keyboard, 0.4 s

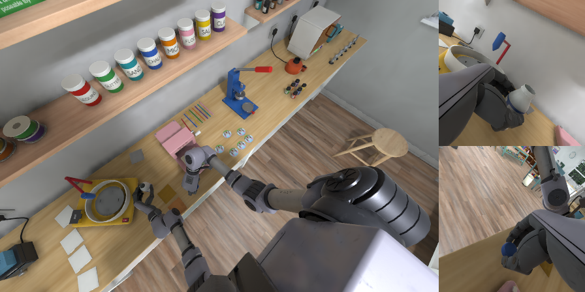R -128 834 108, -1 100 0, -27 0 -96, 25, tips 15 26 124, 22 66 126, 5 66 125, -12 43 56, -28 40 51. L -386 794 96, -14 26 96, 99 12 12, 37, tips 15 -19 124, 23 -71 125, 5 -70 125, -13 -67 121, -33 -72 109. Base. Camera 1691, 0 92 39, 100 0 0

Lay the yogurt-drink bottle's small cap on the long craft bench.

R> d3 f24 s2 e1 x15 index 0 -1 0 L> a11 f1 s26 i1 q14 l2 x15 ring -1 0 0 little 0 1 0
